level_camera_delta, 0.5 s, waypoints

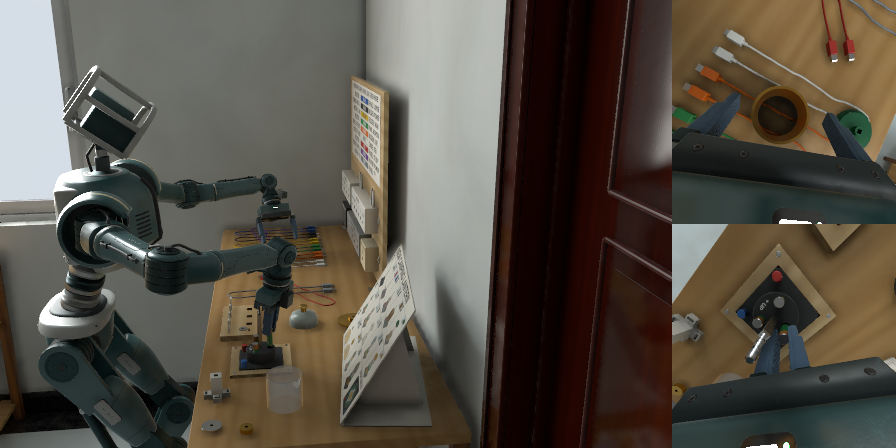R -172 715 1503, -18 98 8, 40 -1 92, 13. L -207 722 2263, 23 83 -51, -91 0 -41, 109. Base. Camera 805, 0 29 96, 100 1 0

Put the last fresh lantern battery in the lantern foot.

R501511501500500500496 B500500500
